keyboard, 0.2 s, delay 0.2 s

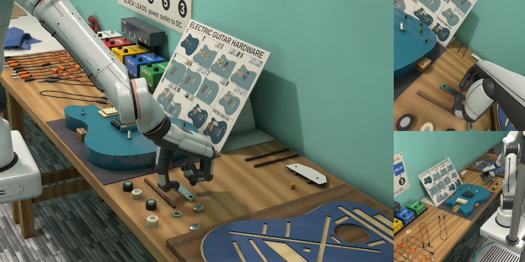R -11 703 1250, 2 100 1, 86 -2 51, 13, tips 24 42 155, 24 91 157, 9 62 105, -14 57 94, -30 56 84. Base. Camera 1520, 1 41 91, 100 -2 0

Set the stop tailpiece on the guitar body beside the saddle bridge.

> a2 f4 w1
